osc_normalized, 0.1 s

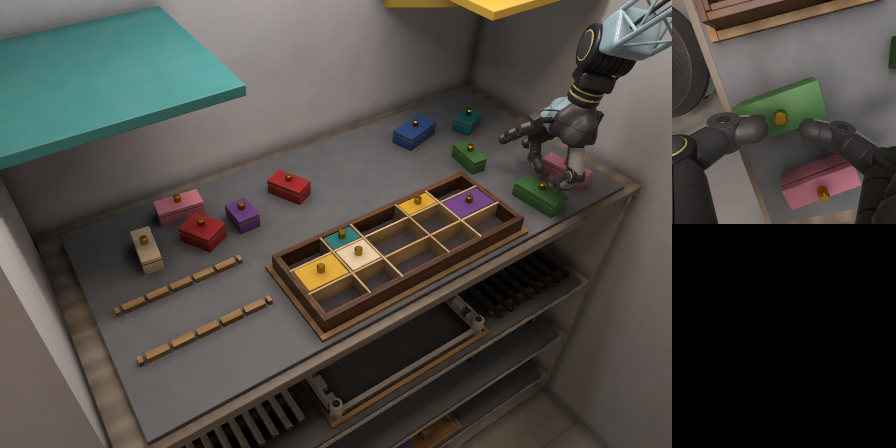R 567 -391 80, 11 14 -98, 83 -56 1, 26, tips 0 -26 158, 30 125 157, 0 23 160, -30 117 164. Camera 316 611 793, 46 -58 -67, -78 -63 0

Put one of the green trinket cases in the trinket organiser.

[0.003, 0.003, -0.050, 0.000, 0.000, 0.000, 0.78, 0.000, 0.000, 0.000, 0.000, 0.000, 0.000, 0.000, 0.000, 0.000, 0.000, 0.000, 0.000]
